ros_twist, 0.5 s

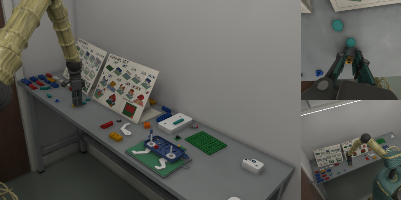R 724 -27 26, 0 0 -100, -66 -75 0, 23. Base. Camera -466 -1082 781, 81 40 -43, 45 -89 3

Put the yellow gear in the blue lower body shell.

twist: {linear: {x: 0.000, y: 0.002, z: -0.001}, angular: {x: 0.00, y: 0.00, z: 0.00}}
gripper: {position: 0.004}
cmd_vel: {linear: {x: 0.000, y: 0.000}, angular: {z: 0.000}}
